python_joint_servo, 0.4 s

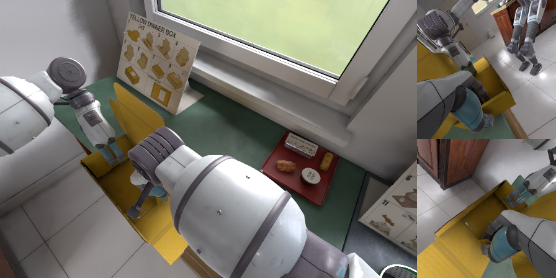R joints 112 4 -93 77 76 -65 -11, 734 242 802, 12 -33 -94, 14 94 -31, 17, tips 26 55 150, 32 74 152, 5 110 150. L joints 91 49 -48 58 101 -102 -101, 770 471 814, 0 -1 -100, 30 96 0, 32, tips 22 -33 153, 30 -84 155, 6 -86 154. Torso joints 370. Base. Camera 551 49 1347, 61 23 -76, 42 -91 6
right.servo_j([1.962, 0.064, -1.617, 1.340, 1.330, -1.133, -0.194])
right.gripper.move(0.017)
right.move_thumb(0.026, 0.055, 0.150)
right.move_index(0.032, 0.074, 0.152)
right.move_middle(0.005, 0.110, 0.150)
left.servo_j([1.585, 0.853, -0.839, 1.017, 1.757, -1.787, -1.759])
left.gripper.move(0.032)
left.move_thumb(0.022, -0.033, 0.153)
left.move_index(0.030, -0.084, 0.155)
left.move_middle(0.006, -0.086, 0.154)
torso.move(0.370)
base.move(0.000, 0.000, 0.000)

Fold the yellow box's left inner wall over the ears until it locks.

right.servo_j([1.956, 0.042, -1.627, 1.297, 1.355, -1.160, -0.229])
right.gripper.move(0.001)
right.move_thumb(0.029, 0.081, 0.137)
right.move_index(0.030, 0.056, 0.144)
right.move_middle(0.008, 0.118, 0.153)
left.servo_j([1.587, 0.840, -0.843, 0.978, 1.744, -1.786, -1.788])
left.gripper.move(0.024)
left.move_thumb(0.022, -0.037, 0.152)
left.move_index(0.030, -0.080, 0.154)
left.move_middle(0.006, -0.084, 0.154)
